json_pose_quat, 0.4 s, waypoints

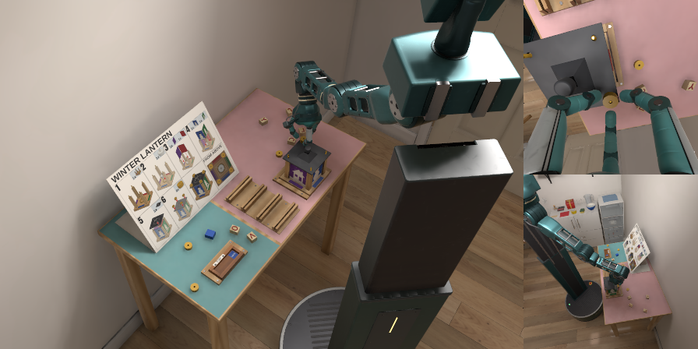R 501 145 143, 2 2 -100, 100 8 2, 32, tips 0 -25 152, 21 12 153, -21 12 152. Base. Camera -717 431 1469, 62 -7 -78, -10 -99 1
{"arm": {"position": [0.501, 0.145, 0.143], "rotation": [0.003, 0.680, 0.733, 0.014], "gripper": 0.032, "thumb": [0.000, -0.025, 0.152], "index": [0.021, 0.012, 0.153], "middle": [-0.021, 0.012, 0.152]}, "base": [0.000, 0.000, 0.000]}

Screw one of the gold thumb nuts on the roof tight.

{"arm": {"position": [0.501, 0.146, 0.144], "rotation": [0.009, 0.266, 0.964, 0.007], "gripper": 0.033, "thumb": [0.000, -0.024, 0.153], "index": [0.021, 0.013, 0.153], "middle": [-0.021, 0.012, 0.153]}}
